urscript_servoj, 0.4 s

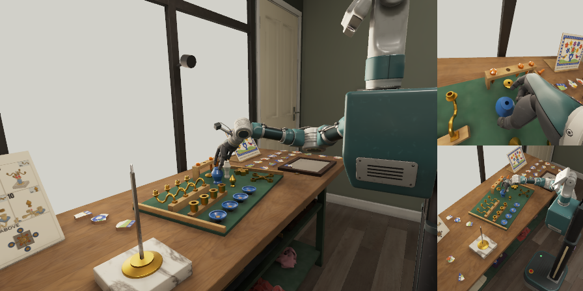R joints 60 41 -57 96 32 -80 92, 671 -163 102, 25 30 -92, 77 -64 0, 49, tips 15 3 124, 15 91 125, 6 44 75, -10 40 66, -21 39 60. Torso joints 633. Base. Camera 21 691 399, 59 -79 -19, -81 -59 -4
servoj([1.0451, 0.7078, -0.9881, 1.6685, 0.5634, -1.3963, 1.6007])
rq_move(125)
set_thumb([0.015, 0.003, 0.124])
set_index([0.015, 0.091, 0.125])
set_middle([0.006, 0.044, 0.075])
set_ring([-0.010, 0.040, 0.066])
set_little([-0.021, 0.039, 0.060])
set_torso([0.633])
set_base([0.000, 0.000, 0.0000])

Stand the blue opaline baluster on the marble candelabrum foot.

servoj([0.9884, 0.7005, -1.0001, 1.6432, 0.5159, -1.3364, 1.6180])
set_middle([0.007, 0.044, 0.075])
set_ring([-0.010, 0.041, 0.066])
set_little([-0.020, 0.039, 0.060])
